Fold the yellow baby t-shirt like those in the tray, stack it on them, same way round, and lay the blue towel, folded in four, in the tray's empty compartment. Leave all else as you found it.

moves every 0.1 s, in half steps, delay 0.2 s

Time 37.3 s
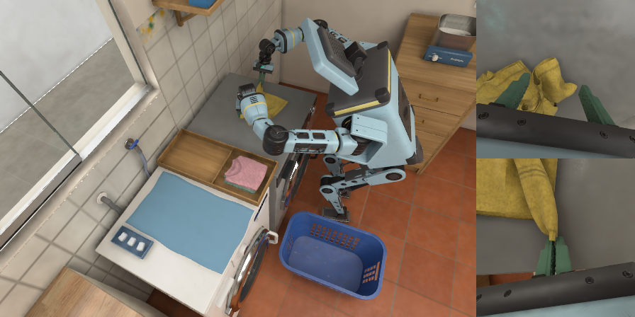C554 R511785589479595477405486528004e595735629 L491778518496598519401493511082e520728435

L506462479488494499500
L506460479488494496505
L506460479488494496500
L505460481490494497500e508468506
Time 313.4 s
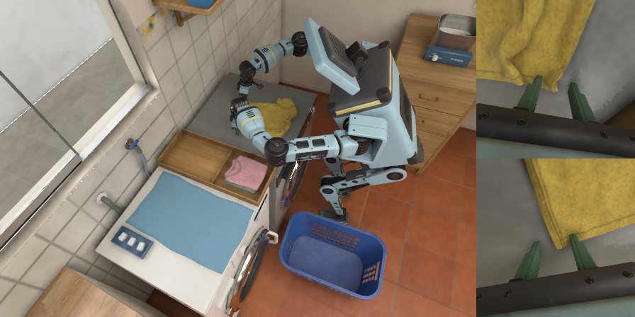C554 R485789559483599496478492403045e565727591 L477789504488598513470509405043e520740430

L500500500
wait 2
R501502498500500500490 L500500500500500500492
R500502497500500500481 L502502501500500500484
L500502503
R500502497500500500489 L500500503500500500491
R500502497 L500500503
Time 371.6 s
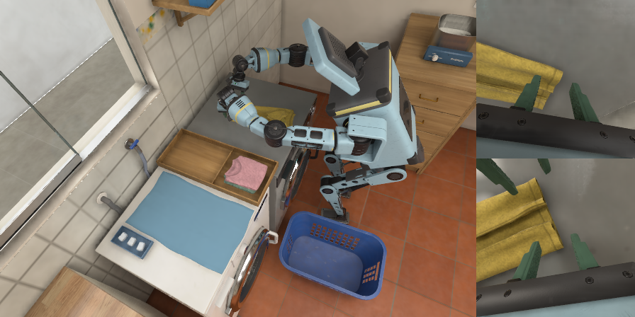C554 R475783551481593468409496542049e560739583 L468784524500596528401497512047e522741455

R492520497 L496520505
R498512499 L499512502
R499508502 L500510500
R499508502 L500510500
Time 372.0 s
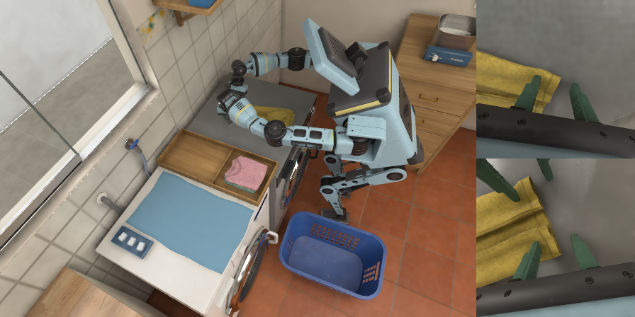C554 R473788550481593468409496542049e560741579 L467788525500596528401497512047e522743457

L500512500
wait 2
R503508500500500500490 L503510500500500500491e498500493
R504508498500500500480 L506512499499500502482e497500488
R504508498 L506510499499500502500
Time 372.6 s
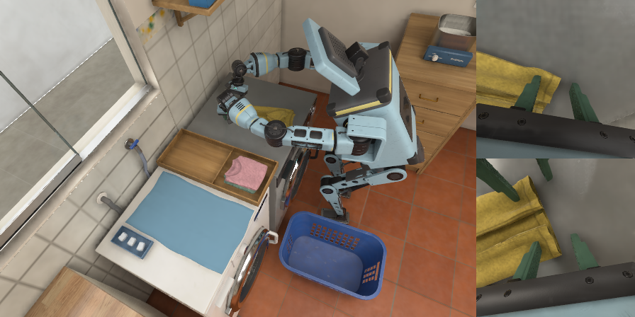C554 R473788550481593468410496542049e560741580 L467788525500596528401497512046e522743457

R504508498500500500490 L504510498500500500490
R507508498 L506512499
R506508499500500500490 L504512498500500500490
R505508496 L506512499
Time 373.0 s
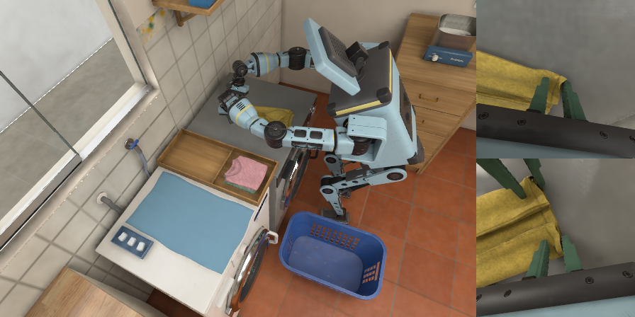C554 R475788549481592467410496542019e561742583 L469788525500596528401497513019e522743454

R505508496501500498495 L504512498499500502495
R507510498 L506512499498500499495
R507508498 L507512498498500499500
hold
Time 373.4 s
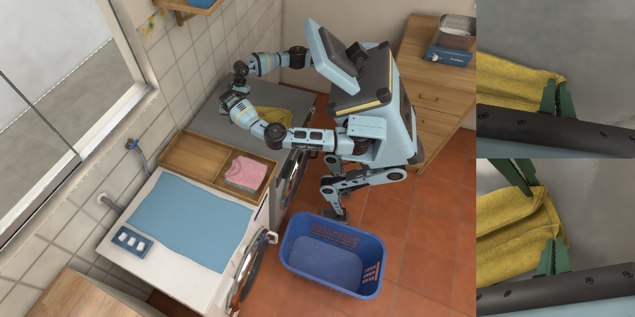C554 R476788549481593467410496542002e561742584 L470788525500596528401496513003e521744453

hold
hold
R500506500500500500507 L500508500498500499506
R499502502500500500514 L498504499498500499513
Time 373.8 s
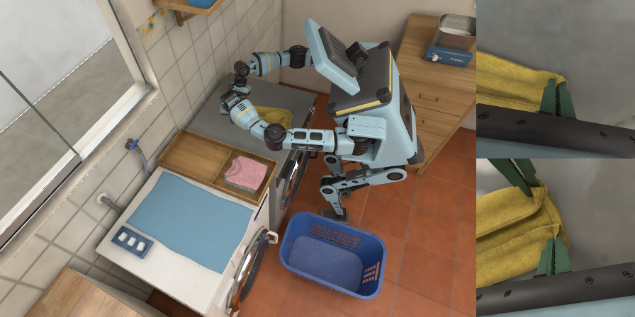C554 R476788549481593468410496543002e561742585 L471788525500596528401496513003e521744452

R497498500 L497500500
R497494500500500497508 L497496500500500500508
R497492500 L496494499
R496492502500500500500 L496492499
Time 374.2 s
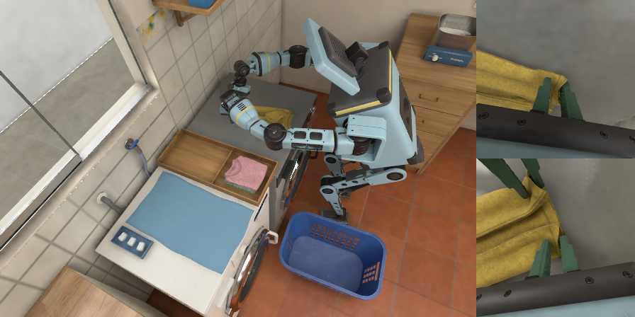C554 R476788549480593468410496543016e561742585 L471788525500596528401496513016e521744453

R490492507 L489492501
R483494509 L480494503
R478496509 L475496503
R481494511500502500509 L476496502500498500509
